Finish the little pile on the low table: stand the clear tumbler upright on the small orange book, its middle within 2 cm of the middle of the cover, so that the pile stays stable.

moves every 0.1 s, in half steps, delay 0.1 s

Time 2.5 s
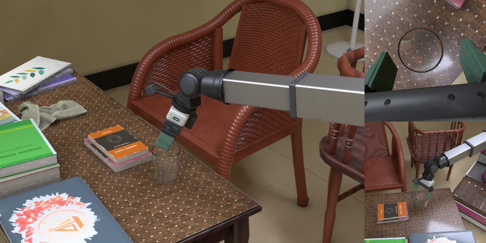C528 R489709616460591509523500597094e530660599

hold
hold
hold
R498498499
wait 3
R497506494
R493520487
R490542488
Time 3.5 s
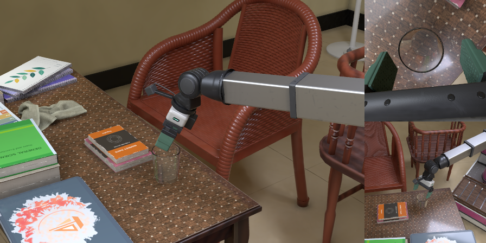C528 R488710615460591509523500597094e529662598

R490558493
R492560498
R494550499
R496538500
R496528500
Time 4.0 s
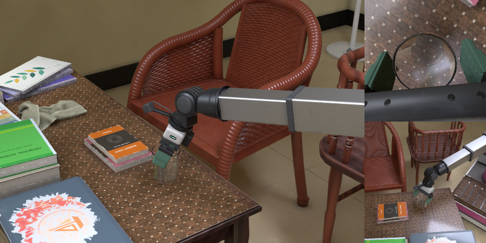C528 R487723614460591509523500597094e527673597

hold
hold
R500498500500500500460
R500500500500500500460
R500500500500500500460
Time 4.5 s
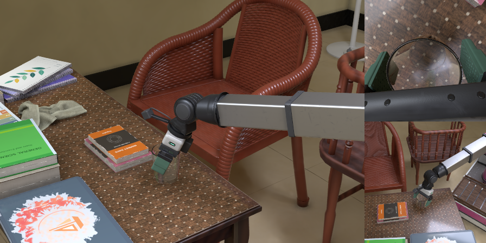C528 R486726614460591509523500597094e527676598

R500500500500500500460
R500500500500500500490
R500498500500500500490
R500498500500500500490
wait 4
R500484500
R498464499
R496438503
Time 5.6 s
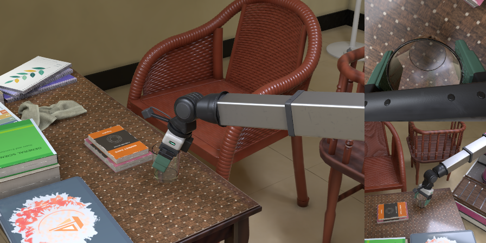C528 R486724614460591509523500597079e527674598

R492420507
R491430509
R491450509
R493476505
R496490503
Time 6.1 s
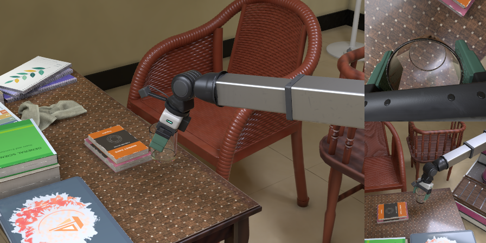C528 R484710616460591509523500597079e525662599

hold
R500496500
hold
R492494507
R483494516
R467490532
R452488547500502500500
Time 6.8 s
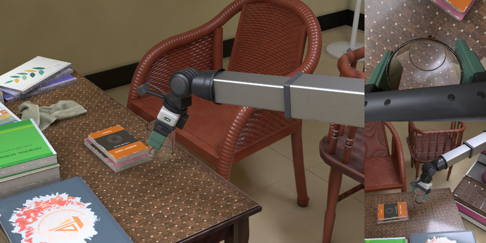C528 R482709618460591509523500597079e523661601

R437488559
R428488566500504500500
R427490570
R427492570500502500500
R427498570500502500500
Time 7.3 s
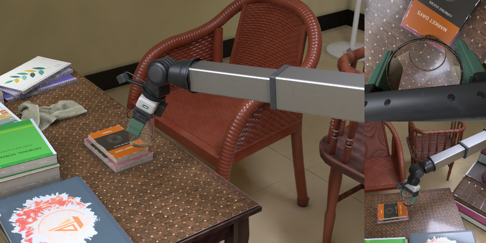C528 R464707635460591510525500597079e503659619

R428506566
R441518555500502500500
R456528540
R476532524
R490530510
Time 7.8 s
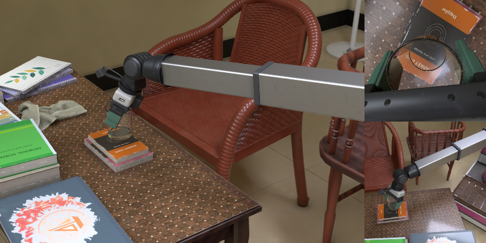C528 R449711648461591510526500597079e490663630

R499522502
R500516500
hold
hold
R500500500500500500515
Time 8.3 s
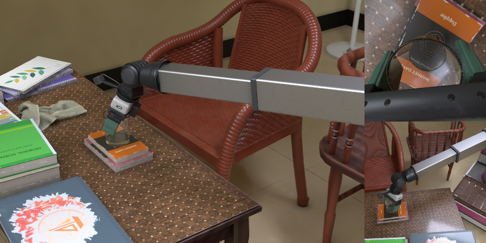C528 R448717650460591511526500597079e489668632

hold
hold
hold
R501496498
R505486496
R512470495
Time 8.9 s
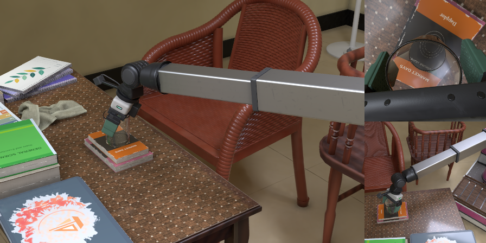C528 R448717650460591511526500597094e489669632

R526446494
R540426489
R550416483
R554412484
R557418483
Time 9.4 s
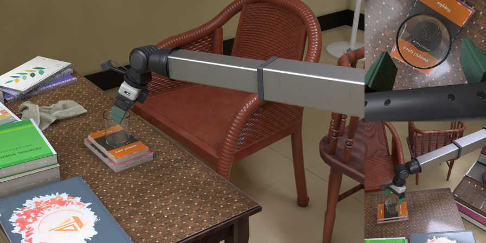C528 R457701647460591511526500597094e499651628

R556424485
R543446487
R527464492
R512484495
hold
